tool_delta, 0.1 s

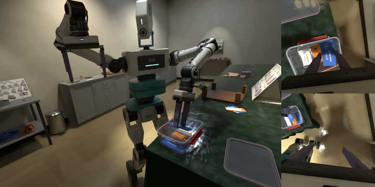R -237 87 576, 0 100 0, -93 0 -37, 128. L 166 353 569, -22 95 -23, -71 -31 -63, 59. Base. Camera 464, -2 30 95, 100 8 0

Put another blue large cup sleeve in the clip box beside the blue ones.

R500500500 L488505502498500492490 B500500500
